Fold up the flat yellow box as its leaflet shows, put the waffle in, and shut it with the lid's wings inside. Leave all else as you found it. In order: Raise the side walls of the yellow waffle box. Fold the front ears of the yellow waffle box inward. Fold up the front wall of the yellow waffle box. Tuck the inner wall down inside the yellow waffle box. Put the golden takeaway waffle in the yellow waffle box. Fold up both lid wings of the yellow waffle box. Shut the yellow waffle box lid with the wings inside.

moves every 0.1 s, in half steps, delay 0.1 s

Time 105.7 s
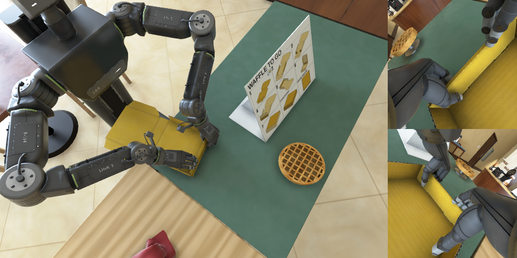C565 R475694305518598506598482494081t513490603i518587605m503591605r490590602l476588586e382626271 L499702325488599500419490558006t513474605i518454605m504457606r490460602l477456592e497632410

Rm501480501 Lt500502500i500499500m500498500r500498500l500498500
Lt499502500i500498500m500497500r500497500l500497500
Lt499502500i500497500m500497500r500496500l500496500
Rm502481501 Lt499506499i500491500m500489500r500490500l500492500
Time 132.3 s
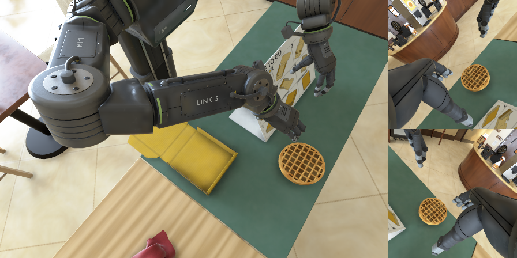C565 R550626306505599513593500464081t513490603i517589604m503589605r489590602l476588586e457560285 L575626338489599492443500582081t512511603i517414605m504410605r489410602l477415587e579560433

B542505494
B536505495
B528504496
B519502497
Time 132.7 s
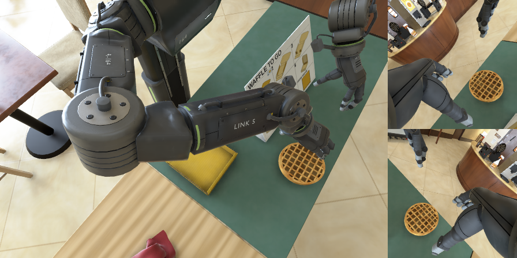C565 R561626297505599513593500462081t513490603i517589604m503589605r490590602l476588586e466560279 L587626329488599493444500583081t512511603i517414605m504410605r489410602l477415587e590560425

hold
hold
hold
hold
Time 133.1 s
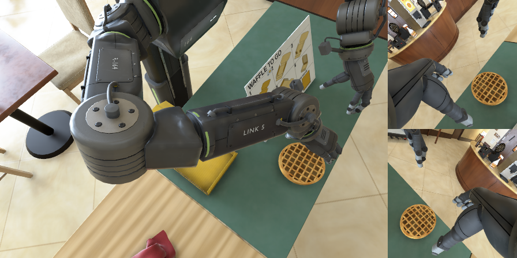C565 R563626296506599513592500462081t513490603i517589604m503589605r489590602l476588586e470560276 L589626327489599493445500583081t512511603i517414605m504410605r489410602l477415587e594560422

hold
hold
hold
L497498503
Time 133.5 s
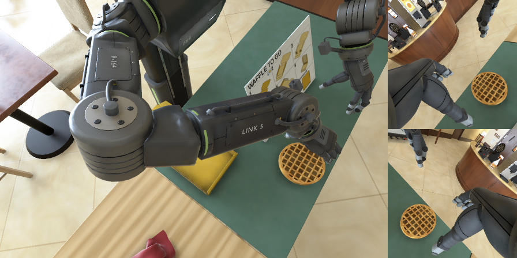C565 R563626295505599513592500462081t513490603i517589604m503589605r489590602l476588586e470560276 L589626327488599493445500583081t512511603i517414605m504410605r489410602l477415587e594560421

hold
hold
hold
hold
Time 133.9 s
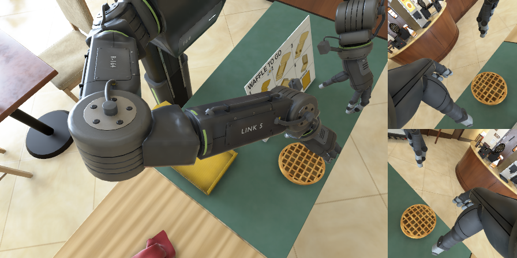C565 R563626296506599513592500462081t513490603i517589604m503589605r490590602l476588586e470560276 L589626327489599492445500583081t512511603i517414605m504410605r489410602l477415587e594560422

R506542493 L508542493
R514584486 L513584484
R519622478 L519622478e507568457
R523636476 L522636474
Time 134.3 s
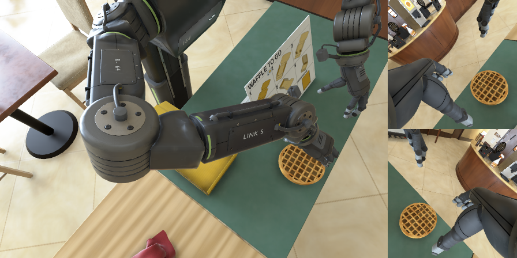C565 R564633294505599513592500462081t513490603i517589604m503589605r489590602l476588586e471563276 L590633326488599493445500583081t512511603i517414605m504410605r489410602l477415587e594563420

R522640474e547580505 L524640473
R521638477e549584509 L522640474
R521638477 L522638474
R521638477499502498500 L520638475
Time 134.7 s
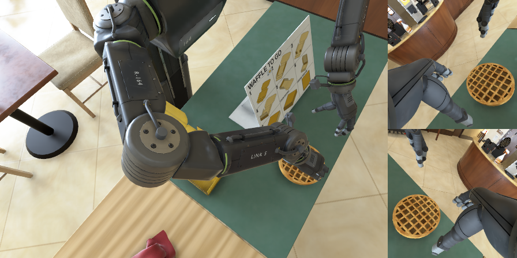C565 R568655290505599513593501462081t513490603i517589604m503589605r489590602l476588586e478575276 L594655321488599493445499583081t512511603i517414605m504410605r489410602l477415587e595576412

R523640476e550594528 L520640475e474596446
R521632477 L520634475e468592446
R515596483 L514596482497502499500
R507554491 L507554491
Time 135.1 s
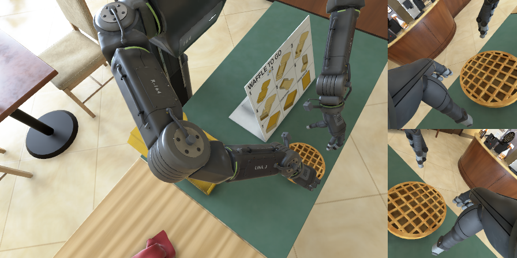C565 R572677286505599514592501461081t513490603i517589604m503589605r489590602l476588586e486589280 L598677317488599493445499584081t512511603i517414605m504410605r489410602l477415587e592590404

hold
hold
hold
hold
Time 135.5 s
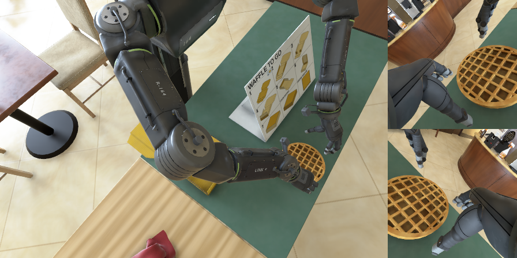C565 R573681285506599513592500461081t513490603i517589604m503589605r489590602l476588586e488594282 L598681316488599492446500584081t512511603i517414605m504410605r489410602l477415587e590595401

R510506492 L510506492
R519514484e526512518 L519514484
R526522479e531522524 L525522477
R526528479e532530528 L525528477e475530464
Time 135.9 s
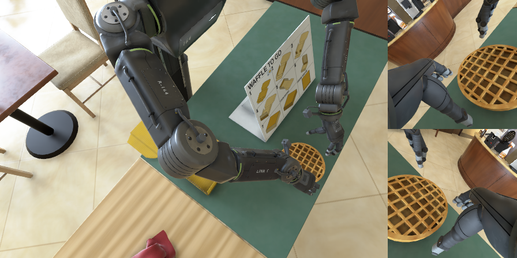C565 R575683283505599513592500461081t513490603i517589604m503589605r489590602l476588586e489594282 L600683314488599492446500584081t512511603i517414605m504410605r489410602l477415587e589596400

R521534483e528538528 L519534482e473538470
R513538489e522544528 L513540489e473544474
R506544493e517546528 L509542495e472548479
R502544499e517544528 L501544497e473550485
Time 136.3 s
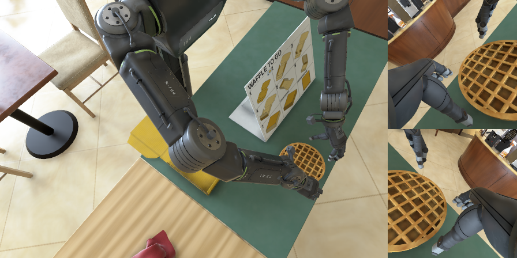C565 R578688280505599513592500461081t513490603i517589604m503589605r489590602l476588586e493599286 L604688311488599492446500584081t512511603i517414605m504410605r489410602l477415587e585600395

R504532509 L492532495
R505516519 L482518492
R506506528 L475506490
R508500531 L470500488
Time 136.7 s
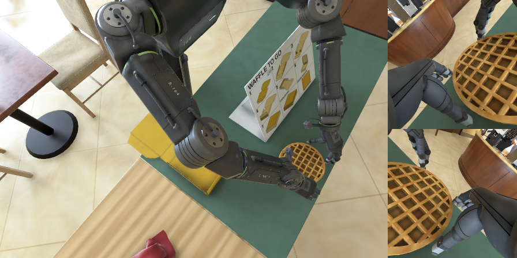C565 R579693281506599513592500461081t513490603i517589604m503589605r489590602l476588586e495605290 L603694310488599492446500584081t512511603i517414605m504410605r489410602l477415587e582606393

R507498534 L468498489
R509496533 L470498488i501496499
R506498528 L472498489500500500500
Rt507505502i502499500 Lt505499501i503496499
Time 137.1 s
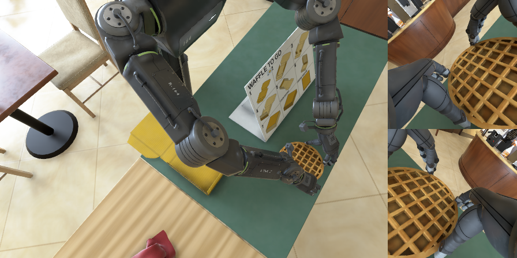C565 R581693285505599513592500461081t506486601i516590604m503589605r489590602l476588586e496606290 L600694308489599492445500584081t507512602i516412604m504410605r489410602l477415587e581607392

Rt510506503 Lt509497502i503498500
Rt512507504i503498501 Lt512495503i503500500
Rt513508504 L491498499t513494504
Rt515509504 Lt514493504i503501501
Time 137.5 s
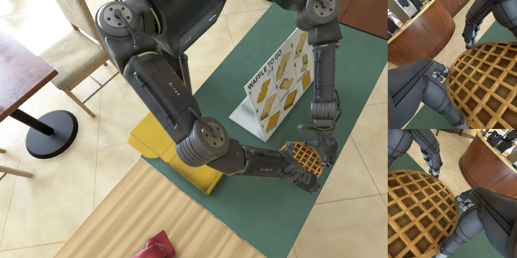C565 R581694286506599513592500462081t506486601i517590604m503589605r489590602l476588586e496606291 L599694307489599492446500584081t506515601i517410604m504410605r489410602l477415587e581608392

R501488508t515510504i502497501 L491490499t515492504
R502472510t516511504 L491474499t515492504
R502456510i502496501 L491456499t515492503
R502444510t515510503i502497501 L490444497t515492503i502502501
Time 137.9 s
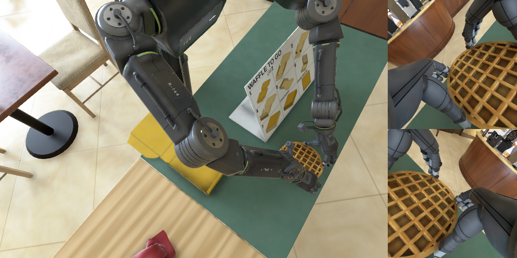C565 R581691286505599513592500462081t510488603i518589604m503589605r489590602l476588586e495604289 L599691308489599493446500584081t509512602i518409604m504410605r489410602l477414587e582606393

R501450508t515510503 L490450497t515492503
R501466508t515510503 L490466497t514492502
Rt515510503i501497501 Lt514492502
Rt515510503 Li501502501
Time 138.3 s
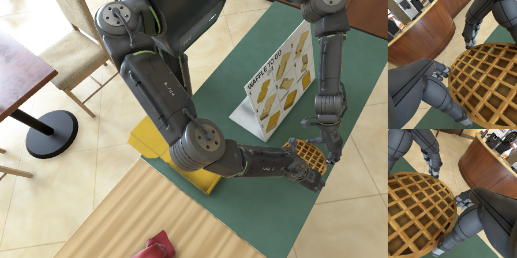C565 R581685286506599513592500462081t512489603i518589604m503589605r489590602l476588586e493601287 L598685308489599492446500584081t513510603i518410604m504410605r489410602l477414587e584603395

hold
R502496510500502500500 Li501503501
Rt513510502
Rt512510502i500496501 Lt511495502
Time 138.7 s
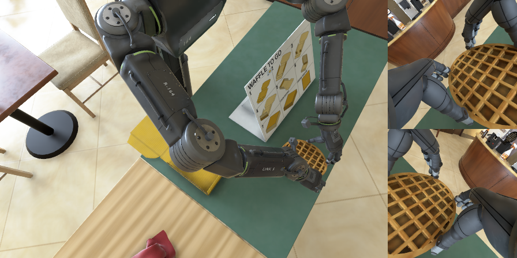C565 R581685286505599513592500462081t515490604i519588604m503589605r489590602l476588586e493601287 L598685308489599493446500584081t514510604i518411604m504410605r489410602l477414587e585602395

Ri500495501
Rt510509502i500495501
Ri500495501 Lt510495501i501501500
R502496506t509509502i500494501 L493496498
R502478506t509509502i500493502e508484499 L493478498t509496501i501500500
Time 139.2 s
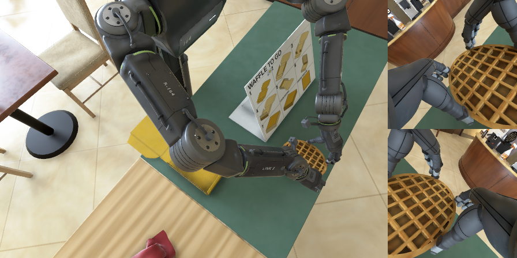C565 R581685287505599513592500462081t515490604i518586605m503589605r489590602l476588586e493601287 L598685307488599493446500584081t515509604i518412604m504410605r489410602l477413586e585602395

R502454506t508509502i500492502e503468492 L493454498t508496501i500499500e511468500
R504420505i500491502e495446483 L497418497
R506390504e489430478 L498390494t508497501
R507368502t507509502e489416478 L502368493t507497501
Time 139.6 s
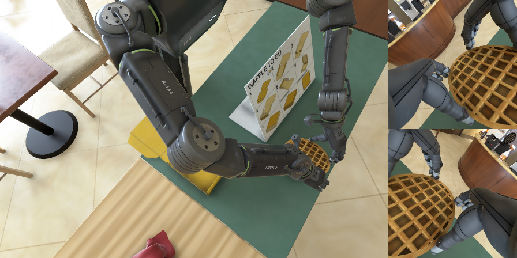C565 R581678286506599512592500462081t515490604i517583605m503589605r489590602l476588586e493597285 L598678307489599492446500584081t515510604i518410604m504410605r489410602l477413586e586598396

R508356499t507509502i501492501 L502358493
R508354499i501493501 L503352492t507496501i501501500
R508352499t507508502 L503352492
R508352499t506508502 L503352492e504420511
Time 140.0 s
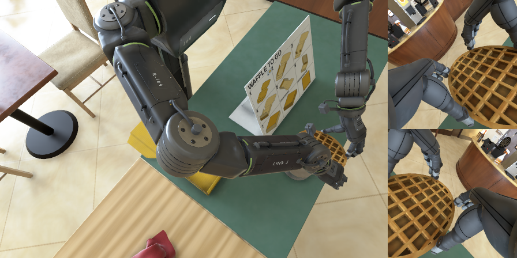C565 R583654285506599512592500461081t514491604i517580606m503589605r489590602l476588586e489581281 L600654306489599492445500584081t514511603i517411604m504410605r489410602l477413586e591582400

R509352501e489426498 L502352493t506495501e501422508
R505368502t506507502i502495501e492436501 L500368494
R503390503e495446504 L497390497t505495502i501502501
R500426506t505507501 L495426498i502503501
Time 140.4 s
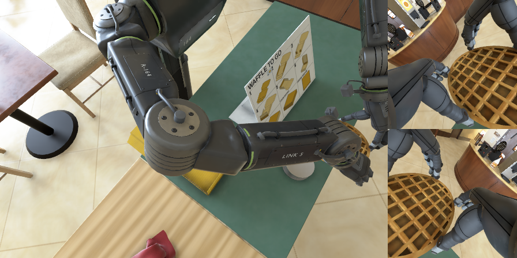C565 R584635284506599512592499461081t514491604i517579606m503589605r489590602l476588586e487572280 L601635305489599492445500584081t514511603i517411604m504410605r489410602l477413586e591573401

R500458506 L496458500i502504502
R500480506 L496480500i502505502
Lt506493502i501506502
Rt505506502 Lt505493502i501506501
